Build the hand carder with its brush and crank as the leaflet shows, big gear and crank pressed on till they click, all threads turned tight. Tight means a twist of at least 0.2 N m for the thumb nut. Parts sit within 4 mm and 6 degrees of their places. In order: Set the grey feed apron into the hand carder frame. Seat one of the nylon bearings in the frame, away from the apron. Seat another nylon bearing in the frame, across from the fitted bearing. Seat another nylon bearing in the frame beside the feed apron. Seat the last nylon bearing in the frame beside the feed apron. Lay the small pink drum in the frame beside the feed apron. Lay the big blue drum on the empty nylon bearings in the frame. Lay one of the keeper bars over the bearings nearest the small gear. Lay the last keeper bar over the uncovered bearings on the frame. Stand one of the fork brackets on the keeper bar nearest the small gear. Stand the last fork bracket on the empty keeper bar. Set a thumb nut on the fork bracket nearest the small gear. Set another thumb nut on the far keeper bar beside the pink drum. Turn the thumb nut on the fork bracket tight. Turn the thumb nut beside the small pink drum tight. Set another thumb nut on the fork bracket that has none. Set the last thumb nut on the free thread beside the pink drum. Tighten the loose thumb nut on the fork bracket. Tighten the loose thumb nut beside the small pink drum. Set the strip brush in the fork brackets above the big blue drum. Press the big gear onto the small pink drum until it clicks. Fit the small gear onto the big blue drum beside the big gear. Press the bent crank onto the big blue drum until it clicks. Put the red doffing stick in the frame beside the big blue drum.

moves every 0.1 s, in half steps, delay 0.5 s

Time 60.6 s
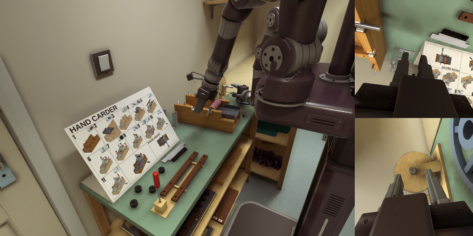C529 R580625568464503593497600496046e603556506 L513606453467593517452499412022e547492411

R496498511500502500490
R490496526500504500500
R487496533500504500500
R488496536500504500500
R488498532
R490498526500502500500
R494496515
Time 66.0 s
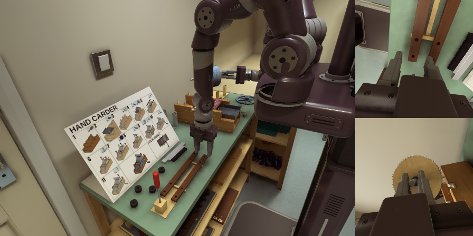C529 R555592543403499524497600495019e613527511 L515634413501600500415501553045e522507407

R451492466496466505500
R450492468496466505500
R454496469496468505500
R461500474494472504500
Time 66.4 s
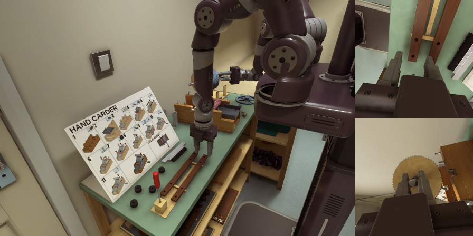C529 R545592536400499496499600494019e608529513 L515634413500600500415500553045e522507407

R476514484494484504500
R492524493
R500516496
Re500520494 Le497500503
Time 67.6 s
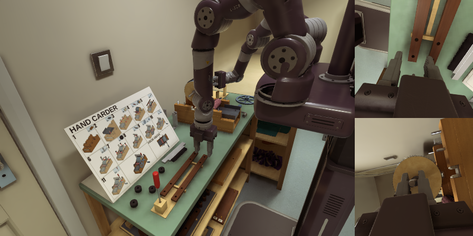C529 R528597525410498456501600494019e594541516 L515634413500600500415501553045e522507407

L503500497
hold
R501492496493500506500
hold
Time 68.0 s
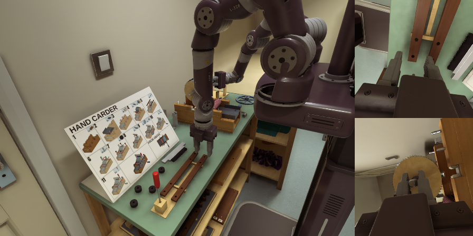C529 R528597525410497456501600492019e594541516 L515634413501600500415501553045e522507407

hold
R496506494498498499500
R492520493501496496500
R494528493500496500500
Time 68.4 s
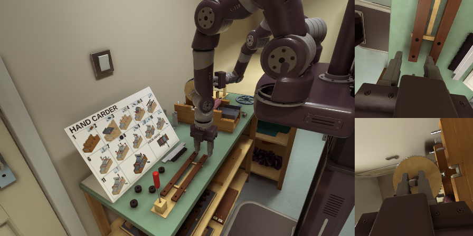C529 R528597525410497456501600491019e594542516 L516634413500600500415501553045e522507407

R500530496
R503532499
R503530499
R503528497
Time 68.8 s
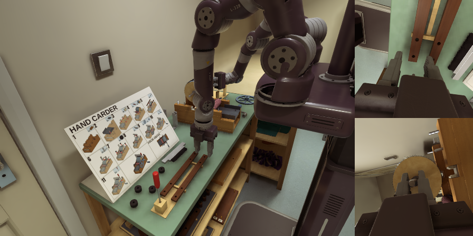C529 R527599525411500455503600493019e594542516 L516634413500600500415500553045e522507407

R501524496
R501512496
hold
hold
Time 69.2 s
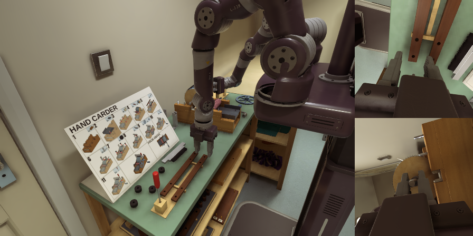C529 R527608525411501454504600495019e593550516 L516634413500600500415500553045e522507407

hold
hold
hold
R501490496
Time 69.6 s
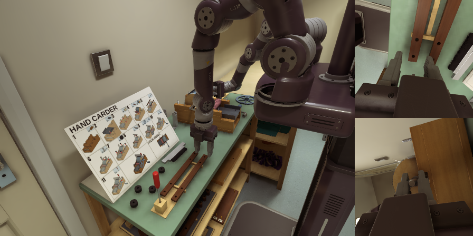C529 R527613525411501454504600495019e594557515 L516634413500600500415500553045e522507407

hold
R502490494
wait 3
R497496497495500502500
R495500496495498502500
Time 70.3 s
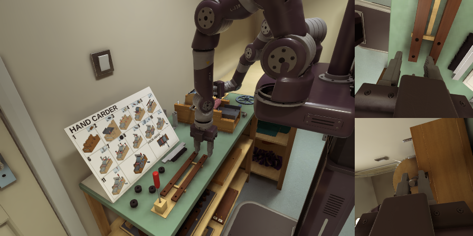C529 R527613525411501454504600495019e594556515 L516634413501600500415501553045e522507407

R495502496
R497502497
R499502497
R501502496
R504500495
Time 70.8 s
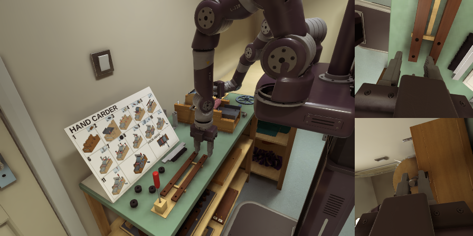C529 R527613525411501454504600495019e594556515 L516634413500600500415501553045e522507407

R502498494497500503500
R498500493
R498500495497500503500
R500502496497500501500
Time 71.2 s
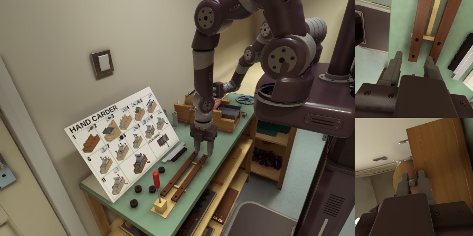C529 R526615525412501453504600495019e593559515 L516634413501600500415501553045e522507407

R503502499501500498500e502494494
R506502502505500498500e504490495
R504502501505500498500e503490497
R501502498503500497500e499492497
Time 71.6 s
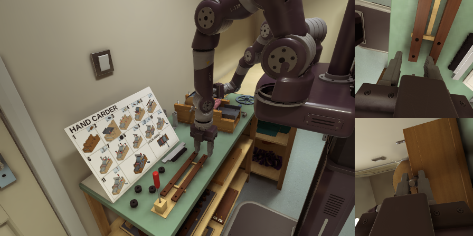C529 R526617525412502453504600495019e593560515 L516634413500600500415500553045e522507407

R499500497503500499500e500492496
Re499494497
hold
hold
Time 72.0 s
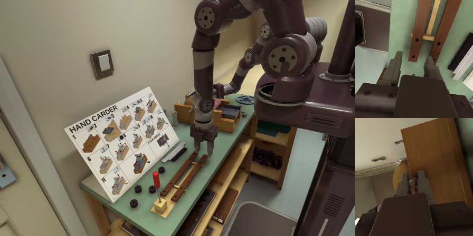C529 R526618525412502453505600495019e593561514 L516634413500600500415500553045e522507407

R501496498494500504500
hold
hold
hold
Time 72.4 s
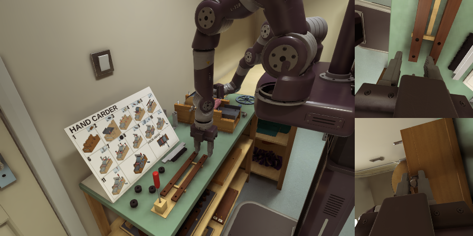C529 R526618525412503453506600497019e594561514 L516634413500600500415500553045e522507407

R501494498494500504500
hold
hold
hold
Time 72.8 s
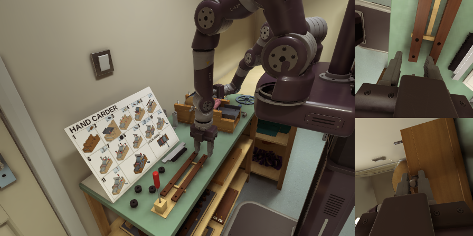C529 R526618525412501453504600494019e594563514 L516634413501600500415501553045e522507407

R501494496494500504500
hold
hold
hold
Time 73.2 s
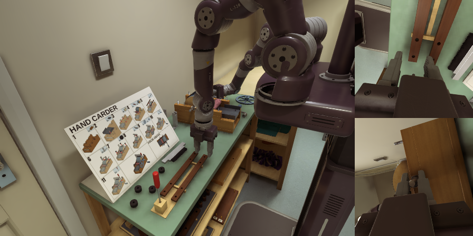C529 R526618525412499453503600492019e594564514 L516634413501600500415501553045e522507407

hold
R501496496503500499516 L484498474
L473498455
L480500464
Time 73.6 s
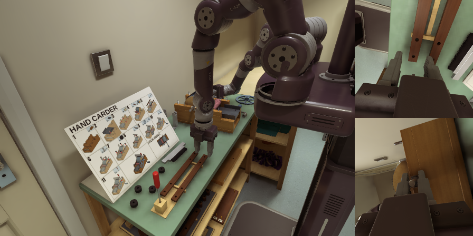C529 R526618525412499453503600492019e594565514 L516634413500600500415501553045e522507407

R500498496497500501500 L493500486499500502500
L499498497
hold
hold
